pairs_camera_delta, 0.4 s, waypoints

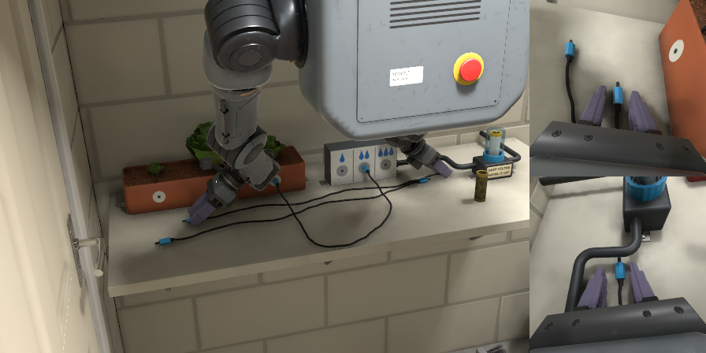R 509 -21 1812, 71 48 51, 36 37 -85, 38. L -181 102 1634, -70 69 19, -15 -41 90, 38. Base. Camera 785, -5 -91 -42

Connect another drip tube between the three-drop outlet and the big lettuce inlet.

R: rotation rx=-0.1 ry=+0.3 rz=-0.1 grip=-38 | L: position x=+0 y=+1 z=+0 rotation rx=+0.1 ry=+0.0 rz=-0.1 grip=-38 | base forward=+0 left=+0 turn_left=+0.0
